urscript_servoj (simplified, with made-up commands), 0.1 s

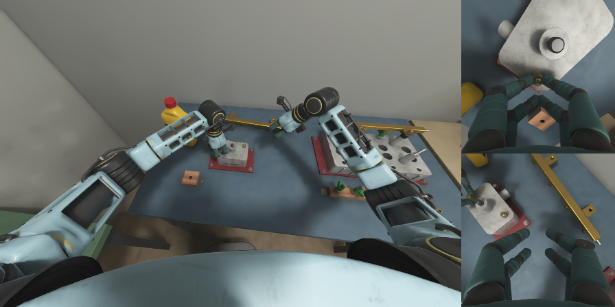R joints 32 40 -26 103 55 -85 80, 549 -211 175, 35 30 -89, 65 -76 0, 23, tips 19 -20 131, 19 19 131, -19 19 131, -19 -19 131. L joints 57 11 -66 73 -126 94 -97, 510 33 89, 0 0 -100, -87 -49 0, 7, tips 18 11 130, 19 -12 130, -19 -4 130, -19 5 130. Torso joints 918. Base. Head -3 56. Camera 125 -5 647, 56 -3 -83, -5 -100 0
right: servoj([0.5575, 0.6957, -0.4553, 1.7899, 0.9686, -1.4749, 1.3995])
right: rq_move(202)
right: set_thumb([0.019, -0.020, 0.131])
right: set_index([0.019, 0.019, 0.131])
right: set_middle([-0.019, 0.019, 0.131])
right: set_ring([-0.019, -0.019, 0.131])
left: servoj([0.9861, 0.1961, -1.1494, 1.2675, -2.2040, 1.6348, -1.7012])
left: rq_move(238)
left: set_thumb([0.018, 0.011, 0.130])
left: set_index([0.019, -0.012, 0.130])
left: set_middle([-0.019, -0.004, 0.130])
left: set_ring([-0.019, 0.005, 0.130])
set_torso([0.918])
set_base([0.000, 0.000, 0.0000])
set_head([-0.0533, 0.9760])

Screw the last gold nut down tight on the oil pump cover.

right: set_index([0.019, 0.018, 0.130])
right: set_ring([-0.019, -0.020, 0.131])
left: servoj([1.0121, 0.2017, -1.1789, 1.2507, -2.1713, 1.6168, -1.9054])
left: rq_move(255)
left: set_thumb([0.018, -0.019, 0.110])
left: set_index([0.019, 0.029, 0.097])
left: set_middle([-0.019, 0.036, 0.093])
left: set_ring([-0.019, -0.034, 0.094])
set_base([0.000, 0.000, -0.0005])
